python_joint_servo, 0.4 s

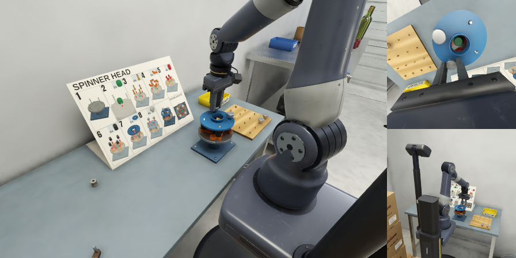R joints 19 17 109 1 54 164, 375 -108 960, 1 1 -100, 6 100 1, 24. Torso joints 492. Base. Camera 43 423 1314, 51 -62 -60, -76 -65 3
arm.servo_j([0.338, 0.294, 1.902, 0.010, 0.939, 2.862])
arm.gripper.move(0.024)
torso.move(0.492)
base.move(0.000, 0.000, 0.000)

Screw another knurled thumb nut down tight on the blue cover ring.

arm.servo_j([0.336, 0.300, 1.898, 0.009, 0.943, 2.431])
arm.gripper.move(0.035)
